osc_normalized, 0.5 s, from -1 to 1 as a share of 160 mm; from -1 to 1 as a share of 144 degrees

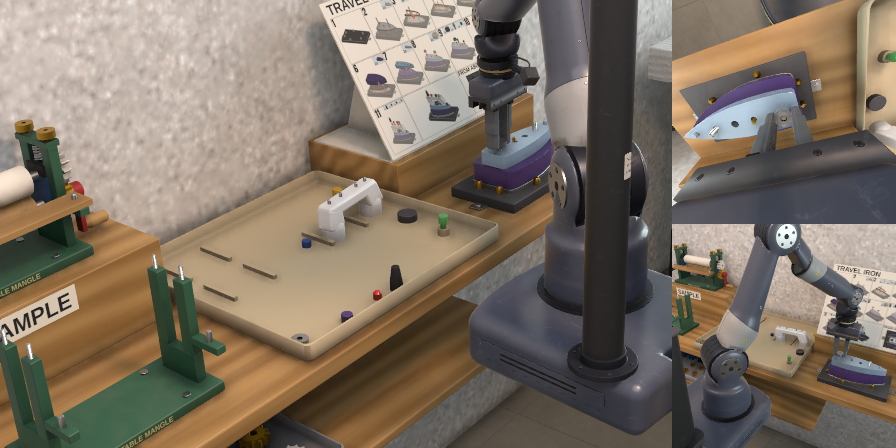R 423 -226 106, 0 0 -100, -10 100 0, 23. Base. Camera -759 1189 850, 68 -59 -44, -68 -73 -8

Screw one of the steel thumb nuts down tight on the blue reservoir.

[-0.004, 0.002, -0.001, 0.002, 0.000, -0.001, 0.40, 0.000, 0.000, 0.000]
